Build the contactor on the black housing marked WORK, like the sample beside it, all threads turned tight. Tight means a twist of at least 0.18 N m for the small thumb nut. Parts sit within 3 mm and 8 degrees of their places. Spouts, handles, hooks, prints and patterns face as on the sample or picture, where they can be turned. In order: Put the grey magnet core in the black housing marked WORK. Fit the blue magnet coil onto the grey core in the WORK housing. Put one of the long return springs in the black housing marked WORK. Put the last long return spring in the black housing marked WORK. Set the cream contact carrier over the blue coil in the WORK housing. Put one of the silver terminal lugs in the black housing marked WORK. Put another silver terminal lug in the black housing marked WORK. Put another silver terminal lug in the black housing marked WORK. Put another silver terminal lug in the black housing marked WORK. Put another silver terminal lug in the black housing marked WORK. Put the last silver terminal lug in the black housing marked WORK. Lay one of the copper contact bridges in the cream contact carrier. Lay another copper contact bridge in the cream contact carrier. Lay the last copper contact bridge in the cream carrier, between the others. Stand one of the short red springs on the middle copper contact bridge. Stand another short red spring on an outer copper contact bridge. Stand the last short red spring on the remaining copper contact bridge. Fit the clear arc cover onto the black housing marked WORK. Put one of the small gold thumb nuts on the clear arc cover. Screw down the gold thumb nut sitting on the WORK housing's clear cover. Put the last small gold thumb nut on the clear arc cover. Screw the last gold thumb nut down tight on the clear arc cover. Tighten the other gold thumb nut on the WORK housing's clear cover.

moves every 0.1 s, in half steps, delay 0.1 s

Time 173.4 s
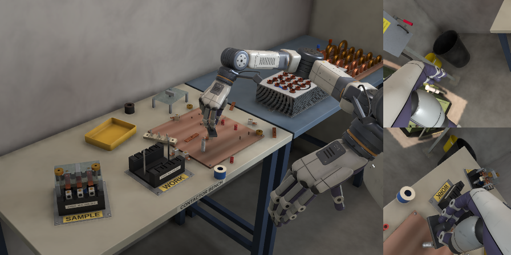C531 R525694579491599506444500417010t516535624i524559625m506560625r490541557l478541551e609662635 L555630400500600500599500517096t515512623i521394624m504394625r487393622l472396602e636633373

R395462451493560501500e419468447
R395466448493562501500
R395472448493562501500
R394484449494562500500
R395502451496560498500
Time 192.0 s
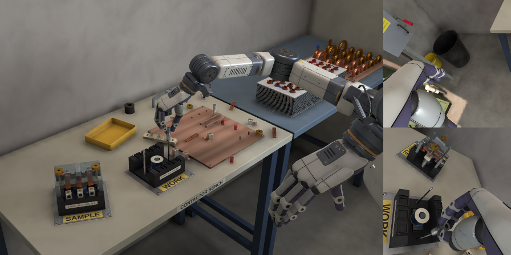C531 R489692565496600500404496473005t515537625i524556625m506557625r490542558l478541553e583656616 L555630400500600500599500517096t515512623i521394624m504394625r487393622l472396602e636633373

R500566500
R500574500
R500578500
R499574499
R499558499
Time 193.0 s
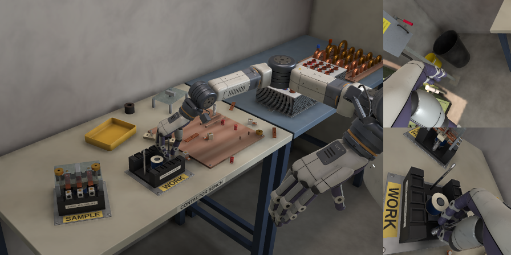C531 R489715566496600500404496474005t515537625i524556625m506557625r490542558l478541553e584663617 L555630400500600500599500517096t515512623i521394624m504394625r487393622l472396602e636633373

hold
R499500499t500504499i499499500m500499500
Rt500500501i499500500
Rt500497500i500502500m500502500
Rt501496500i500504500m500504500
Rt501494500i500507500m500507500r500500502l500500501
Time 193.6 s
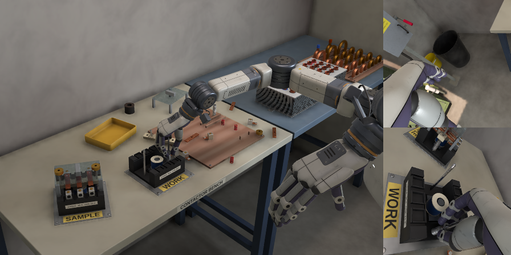C531 R489715565496600500404496474007t514535625i523557625m506558625r490542558l478541553e584663617 L555630400500600500599500517096t515512623i521394624m504394625r487393622l472396602e636633373

Rt500495500i500505500m500505500r500500503
Rt500498500i500503500m500502500r500500504l501498503
Rl501498503
R500488500r500500502l501499503
R500468500r500500502l500500503
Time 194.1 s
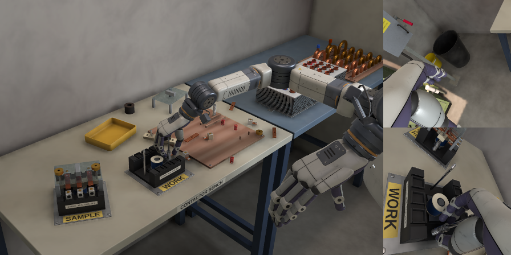C531 R489715565496600500404496473019t515530625i524563625m506564625r490542562l479539556e583663617 L555630400500600500599500517096t515512623i521394624m504394625r487393622l472396602e636633373

R500440500m501500500r500500502l500500502
R500414500l500500502
R499394501t500497500i500503500m500503500r500499501
R500380500m500503500r500499501e496454490
R508396517501498499500
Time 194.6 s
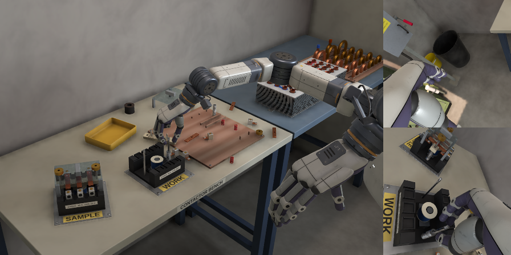C531 R489700565496600500404496473020t515530625i524564625m506564625r490541565l478539559e583659617 L555630400500600500599500517096t515512623i521394624m504394625r487393622l472396602e636633373

R524434551501496499500
R542478587500494500500
R551506606499492501500
R555520613499490501500
R555528613499490499500
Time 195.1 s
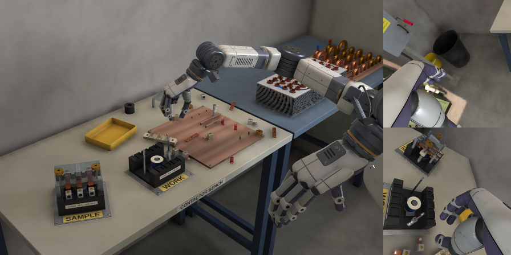C531 R494686576496600500404496471024t515527625i524566625m506567625r490541566l478539559e592656624 L555630400500600500599500517096t515512623i521394624m504394625r487393622l472396602e636633373

R555530610499490499500
R554530609499490499500
R553530610500490500500
R554532612500490500500
R554534612500490500500
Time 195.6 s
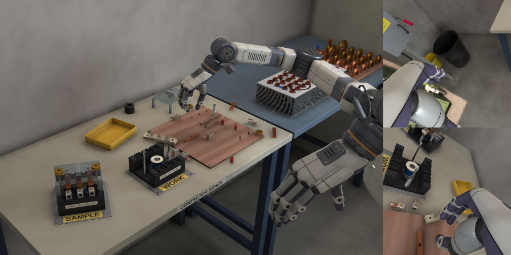C531 R507692603496600499407496463024t515527625i524566625m506567625r490541566l478539559e610662635 L555630400500600500599500517096t515512623i521394624m504394625r487393622l472396602e636633373

R554534609499490499500
R554534609499490499500
R554536609500490500500
R553536607500492500500
R551538606500492500500
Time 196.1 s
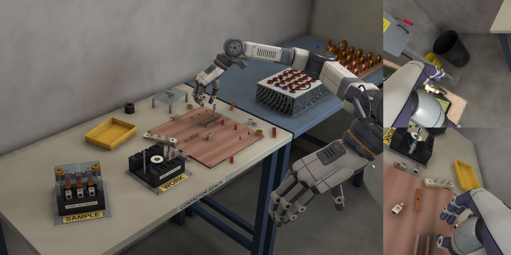C531 R522701632496600498411496455024t515527625i524566625m506567625r490541566l478539559e624665640 L555630400500600500599500517096t515512623i521394624m504394625r487393622l472396602e636633373

R545536590500492500500
R532532566500494500500
R518520536500496500500
R507510516
hold
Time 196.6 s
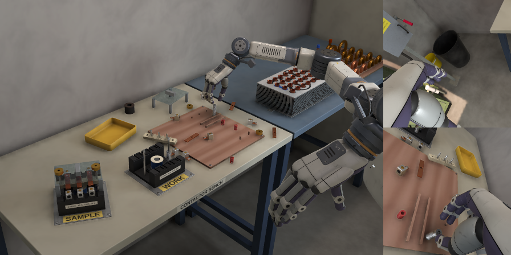C531 R531709651496600498414495450024t515527625i524566625m506567625r490541566l478539559e629665641 L555630400500600500599500517096t515512623i521394624m504394625r487393622l472396602e636633373

hold
hold
R500516500t500502500
R499530501499500501500t500507498i500498499m500498499l501500499
R499538501t500502500i500498500m500497500l501500500
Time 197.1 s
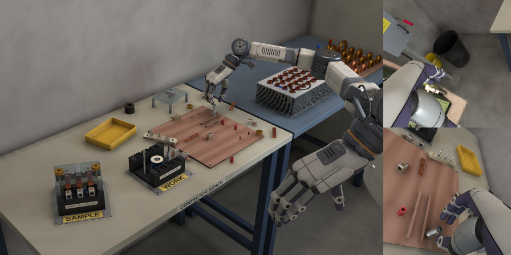C531 R531709651496600498414495450024t515527625i524566625m506567625r490541566l478539559e629665641 L555630400500600500599500517096t515512623i521394624m504394625r487393622l472396602e636633373

R499530501t500504499m500498499
R500520500t500504499i500498500m500498499r500500497l500500498
Rt500499500i500501500m500501500r500500501l500500501
Rt500501500i500499500m500499500r500499500l500499500
Rt500501501i500496500m500497501r500500502l500500501
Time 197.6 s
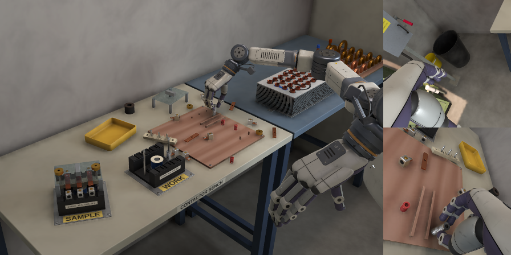C531 R531716651495600497414494450017t515533623i524564625m506564624r490540565l479539559e629666641 L555630400500600500599500517096t515512623i521394624m504394625r487393622l472396602e636633373

Ri500496500
Rt500503500i500496500m500496500
Rt500504500i500496500m500495500
Ri500496500m500495500
Rt500501500i500495500m500495500
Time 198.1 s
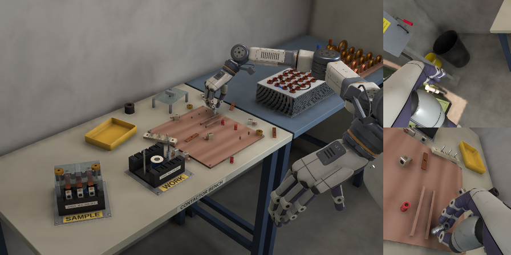C531 R531716651495600497414494450008t515536624i524559625m506559625r490540566l479539559e629666641 L555630400500600500599500517096t515512623i521394624m504394625r487393622l472396602e636633373

Ri500499500m500499500
Rt500506498i499499499m500498499r500500499l500500499
R499498499t501508498i499499499r500500497l501500497
R496484493t501508498i499497499m500497498
R491468481r500500497
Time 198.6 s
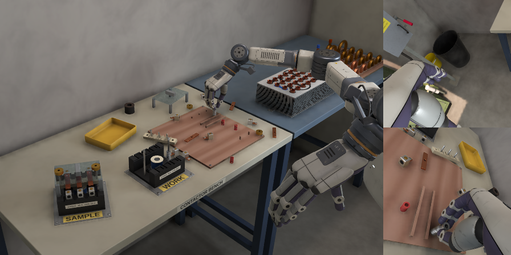C531 R531715651495600497414495450006t515537624i524558625m507558626r490540564l479539557e629666641 L555630400500600500599500517096t515512623i521394624m504394625r487393622l472396602e636633373

R474458453t500506498r500500497l500500498
R456456425l500500498
R444458404r500500497l500500498
R439460398
R440464397r500501498l500501499e448492486
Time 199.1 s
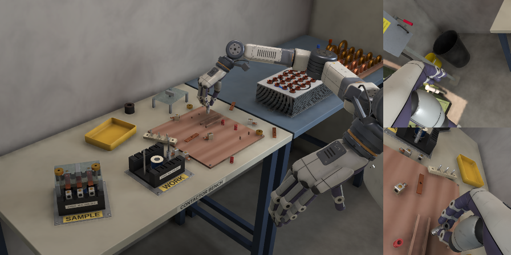C531 R522706636495600497414495450006t515537624i523557625m507557625r490540560l479539554e625665640 L555630400500600500599500517096t515512623i521394624m504394625r487393622l472396602e636633373

R440464397e444486482 Le500498500
R440466397
R440466397
R442468395
R440470394
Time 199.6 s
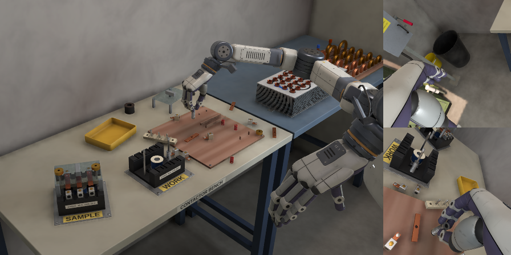C531 R508698612495600497414495450006t515537624i523557625m507557625r490541559l479540554e611663636 L555630400500600500599500517096t515512623i521394624m504394625r487393622l472396602e636633373

R439470395
R437470394e425476453
R439472395
R440474397
R440476394
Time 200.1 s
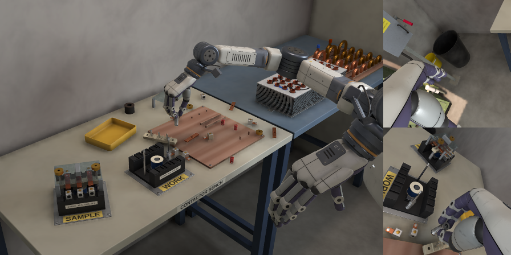C531 R495691589496600497414495450006t515537624i523557625m507557625r490541559l479540554e594658626 L555630400500600500599500517096t515512623i521394624m504394625r487393622l472396602e636633373

R440478394
R439480392
R439484395e433476415
R440490397
R443496402
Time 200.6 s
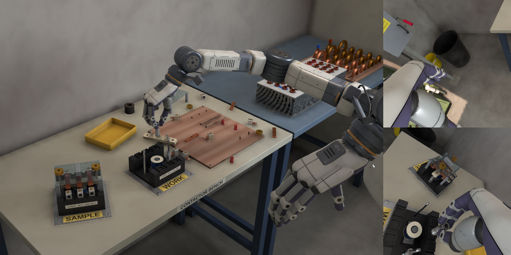C531 R479686561496600497414495450006t515537624i523557625m507557625r490541559l479540554e577654608 L555630400500600500599500517096t515512623i521394624m504394625r487393622l472396602e636633373

R458510424
R474518453
R488516481
hold
hold
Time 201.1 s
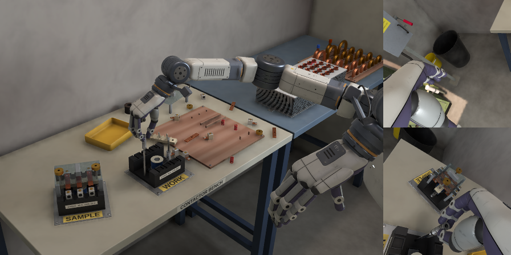C531 R471688547496600497414495450006t515537624i523557625m507557625r490541559l479540554e568653593 L555630400500600500599500517096t515512623i521394624m504394625r487393622l472396602e636633373

hold
hold
R501504501497500500500
R500508503496500498500
R500512503496500498500
R499512501
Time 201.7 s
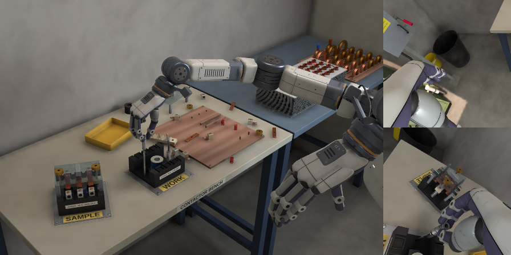C531 R471689548496600495414494450006t515537624i523557625m507557625r490541559l479540554e568654594 L555630400500600500599500517096t515512623i521394624m504394625r487393622l472396602e636633373

R500514500
R500514500
R500512500
hold
R500502500
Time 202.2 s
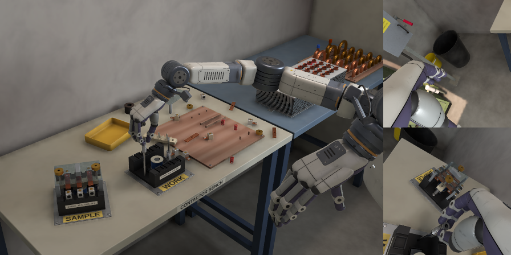C531 R471692548496600495414494450006t515537624i523557625m507557625r490541559l479540554e568655594 L555630400500600500599500517096t515512623i521394624m504394625r487393622l472396602e636633373

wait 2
R500520500
R500542500
R500566500
R500574500e501526507
R500578500
